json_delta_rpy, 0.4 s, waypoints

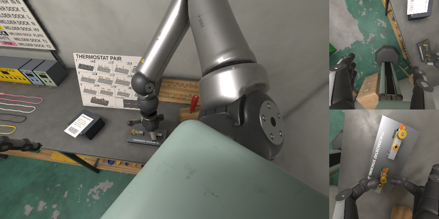R 339 -266 53, 1 0 -100, 81 -59 1, 19, tips 0 -19 129, 23 102 129, 0 18 131, -23 102 129. L 398 102 361, 0 0 -100, 0 -100 0, 126, tips 0 76 145, 23 -74 147, 0 -74 147, -23 -74 147. Base. Head -52 52. Camera 100 -60 638, 38 -48 -79, -79 -62 0

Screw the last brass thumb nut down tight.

{"right": {"position": {"x": 0.0, "y": 0.0, "z": -0.4}, "rotation": {"roll": 0.1, "pitch": 0.1, "yaw": -4.5}, "grip": 0.07, "thumb": {"thumb_x": 0.0, "thumb_y": 5.0, "thumb_z": 0.0}, "index": {"index_x": 0.0, "index_y": 0.0, "index_z": 0.2}, "middle": {"middle_x": 0.0, "middle_y": -6.6, "middle_z": 0.0}, "ring": {"ring_x": 0.0, "ring_y": -0.4, "ring_z": 0.5}}, "left": {"position": {"x": 0.2, "y": 0.3, "z": -0.1}, "rotation": {"roll": 0.0, "pitch": -0.1, "yaw": 0.0}}, "base": {"forward": 0.2, "left": 0.2, "turn_left": 0.0}}
